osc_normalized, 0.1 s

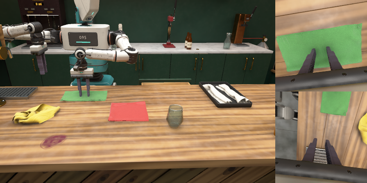R 402 -188 1072, 0 0 -100, 100 7 0, 29. L 427 58 934, 1 0 -100, 7 -100 0, 37. Base. Camera 1569 420 1463, -91 -2 -40, -3 100 1

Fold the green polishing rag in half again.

[0.000, 0.000, 0.000, 0.000, 0.000, 0.000, 0.55, 0.000, 0.000, 0.000, 0.000, 0.000, 0.000, 0.45, 0.000, 0.000, 0.000]
